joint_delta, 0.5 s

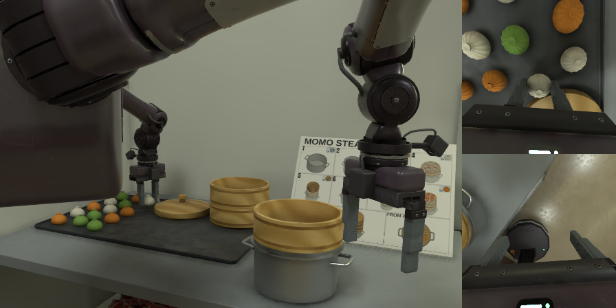R joints 113 39 -116 105 -74 14 154, 473 -176 182, 0 0 -100, 0 -100 0, 110. L joints 89 80 -124 47 -62 24 -3, 322 725 37, 0 0 -100, 91 41 0, 41. Torso joints 764. Base. Camera 61 -628 400, 37 92 -15, 93 -38 1

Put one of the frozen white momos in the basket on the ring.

R500500500499500500499500 L603595578726386328579490
